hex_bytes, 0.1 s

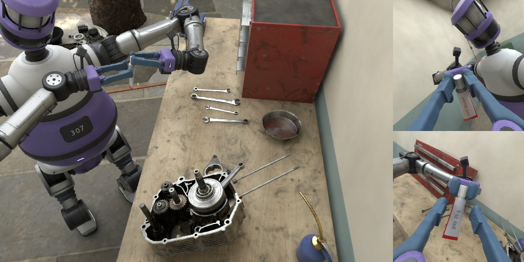R -234 645 793, 90 6 44, 44 -17 -88, 42. L -201 618 813, -94 -25 -25, -30 21 93, 14. Camera 961, -1 77 64, 100 1 0

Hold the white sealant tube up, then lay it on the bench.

7F97F6841800800800CB3800800800800800800FEF
